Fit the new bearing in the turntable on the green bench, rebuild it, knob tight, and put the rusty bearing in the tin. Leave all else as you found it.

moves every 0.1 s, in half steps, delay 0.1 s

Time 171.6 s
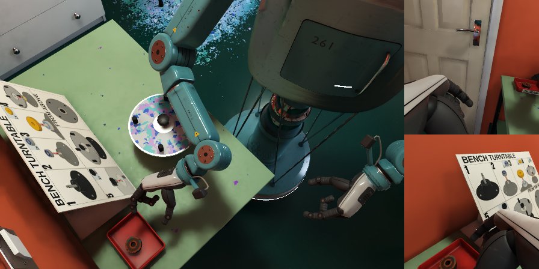C565 R475694291478571433405500531043t515507624i515587625m506543574e486659381 L572686298432571519527500596043t515493624i515413626m507456574e681633311

R492482533500492500500
R494492518
hold
hold
hold
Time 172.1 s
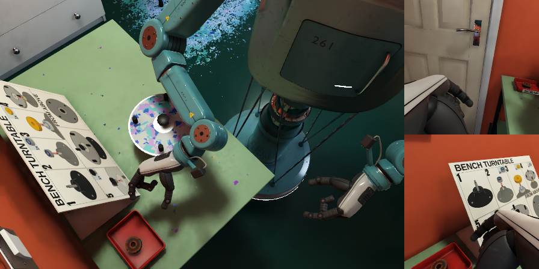C565 R474691297482571432403500526043t515507624i515587625m506543574e480657390 L572686298432571519527500596043t515493624i515413626m507456574e681633311

hold
hold
hold
hold
hold
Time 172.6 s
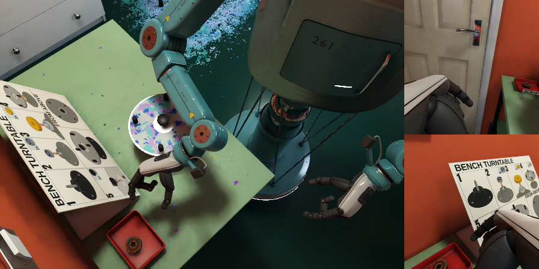C565 R474691297481571432404500526043t515507624i515587625m506543574e480657390 L572686298432571519527500596043t515493624i515413626m507456574e681633311

hold
hold
hold
hold
hold
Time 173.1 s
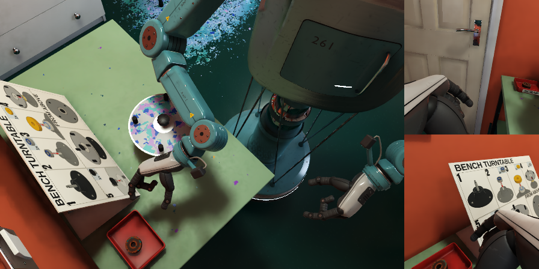C565 R474691297481571432404500526043t515507624i515587625m506543574e480657390 L572686298432571519527500596043t515493624i515413626m507456574e681633311

done
